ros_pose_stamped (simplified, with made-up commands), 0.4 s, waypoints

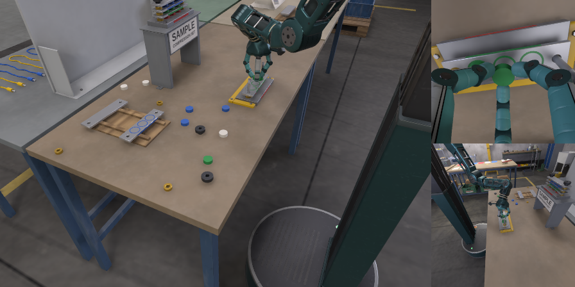R 389 -270 873, 0 0 -100, 64 77 0, 25, tips 0 -21 152, 18 10 153, -18 10 153. Base. Camera 45 763 1442, 35 -68 -65, -90 -45 -2
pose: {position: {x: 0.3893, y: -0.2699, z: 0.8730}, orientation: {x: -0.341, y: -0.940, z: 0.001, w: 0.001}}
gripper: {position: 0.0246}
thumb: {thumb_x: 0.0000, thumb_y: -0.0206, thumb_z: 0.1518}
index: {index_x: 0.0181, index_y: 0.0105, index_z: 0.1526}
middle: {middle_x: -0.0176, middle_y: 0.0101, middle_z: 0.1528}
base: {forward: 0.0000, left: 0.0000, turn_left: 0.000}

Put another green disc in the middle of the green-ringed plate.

pose: {position: {x: 0.3911, y: -0.2690, z: 0.8710}, orientation: {x: -0.340, y: -0.940, z: 0.002, w: 0.000}}
gripper: {position: 0.0098}
thumb: {thumb_x: 0.0000, thumb_y: -0.0165, thumb_z: 0.1500}
index: {index_x: 0.0130, index_y: 0.0074, index_z: 0.1503}
middle: {middle_x: -0.0115, middle_y: 0.0071, middle_z: 0.1497}
base: {forward: 0.0001, left: 0.0000, turn_left: -0.001}
